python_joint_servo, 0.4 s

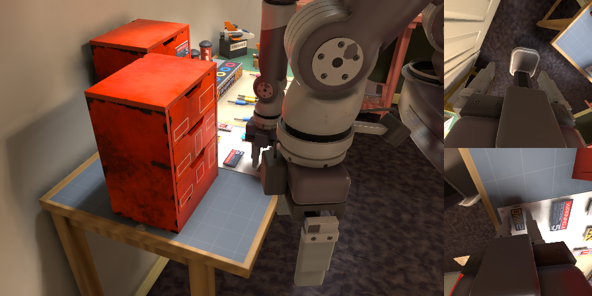R joints 22 48 32 98 6 2 -93, 364 -313 27, 1 0 -100, 90 -43 1, 34. L joints -5 18 14 112 0 37 5, 412 156 271, 0 0 -100, 0 -100 0, 94. Torso joints 819. Base. Camera 514 440 591, -4 -83 -56, -100 6 -1
right.servo_j([0.390, 0.842, 0.560, 1.702, 0.113, 0.030, -1.624])
right.gripper.move(0.034)
left.servo_j([-0.090, 0.313, 0.236, 1.949, 0.000, 0.644, 0.090])
left.gripper.move(0.094)
torso.move(0.819)
base.move(0.000, 0.000, 0.000)

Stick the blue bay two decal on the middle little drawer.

right.servo_j([0.390, 0.844, 0.554, 1.705, 0.106, 0.031, -1.617])
right.gripper.move(0.013)
